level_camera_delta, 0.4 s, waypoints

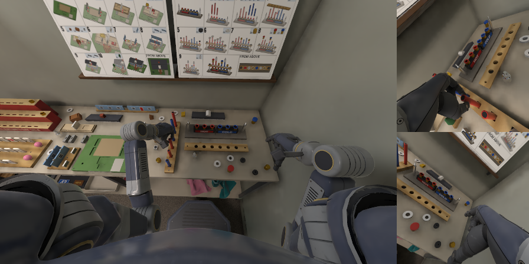R 282 469 217, 0 100 0, 3 0 100, 72, tips 15 -12 123, 15 106 124, 6 43 74, -10 40 67, -22 39 60. L -149 587 346, 0 100 0, -53 0 -85, 2, tips 15 -35 124, 17 -60 125, 6 -44 66, -10 -40 59, -21 -40 53. Base. Camera 700, 0 83 56, 100 0 0

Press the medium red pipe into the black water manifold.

R500500500500500500499t500500500i500500500m500500500r500500500l500500500 L505464504500500500498t502483494i502516494m500499496r500499498l500498497 B500500500
